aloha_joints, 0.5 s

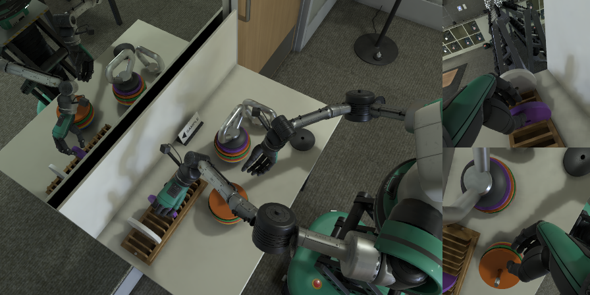R joints 63 13 -60 93 52 -92 169, 512 97 164, 31 76 -57, -3 -59 -81, 21, tips 15 29 124, 21 65 125, 4 65 125, -12 66 121, -28 68 109. L joints 99 21 -123 48 66 -78 136, 696 342 131, 36 13 -92, 7 -99 -12, 22, tips 15 -28 124, 21 -65 126, 4 -65 126, -12 -67 122, -27 -68 109. Torso joints 276. Base. Camera 264 560 1240, 29 -39 -87, -84 -55 -4
[1.724, 0.360, -2.148, 0.831, 1.144, -1.359, 2.376, 0.23, 0.015, -0.028, 0.124, 0.021, -0.065, 0.126, 0.004, -0.065, 0.126, -0.012, -0.067, 0.122, -0.027, -0.068, 0.109, 1.108, 0.224, -1.045, 1.626, 0.912, -1.599, 2.952, 0.22, 0.015, 0.029, 0.124, 0.021, 0.065, 0.125, 0.004, 0.065, 0.125, -0.012, 0.066, 0.121, -0.028, 0.068, 0.109, 0.276, 0.000, 0.000, 0.000]

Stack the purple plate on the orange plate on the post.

[1.652, 0.313, -2.133, 0.715, 1.140, -1.314, 2.347, 0.23, 0.015, -0.028, 0.124, 0.021, -0.065, 0.125, 0.004, -0.065, 0.126, -0.012, -0.067, 0.121, -0.027, -0.068, 0.109, 1.108, 0.224, -1.045, 1.626, 0.912, -1.599, 2.952, 0.22, 0.015, 0.030, 0.123, 0.021, 0.065, 0.125, 0.004, 0.065, 0.125, -0.012, 0.066, 0.121, -0.028, 0.068, 0.109, 0.276, 0.000, 0.000, 0.000]
